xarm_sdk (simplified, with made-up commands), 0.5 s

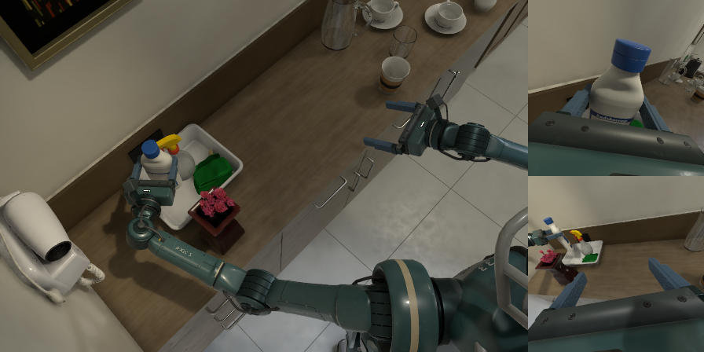R 497 181 339, 48 77 -42, 85 -53 1, 110. L 448 736 244, 98 -4 -18, -4 -100 0, 78. Camera -65 437 1234, 43 2 -90, 0 -100 -2
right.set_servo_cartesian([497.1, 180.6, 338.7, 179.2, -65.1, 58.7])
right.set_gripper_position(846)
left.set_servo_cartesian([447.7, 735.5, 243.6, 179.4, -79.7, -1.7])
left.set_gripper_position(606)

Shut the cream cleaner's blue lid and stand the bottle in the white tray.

right.set_servo_cartesian([496.6, 179.6, 339.3, 179.2, -65.2, 58.8])
left.set_servo_cartesian([447.8, 734.6, 233.4, 179.4, -79.6, -1.7])
left.set_gripper_position(530)
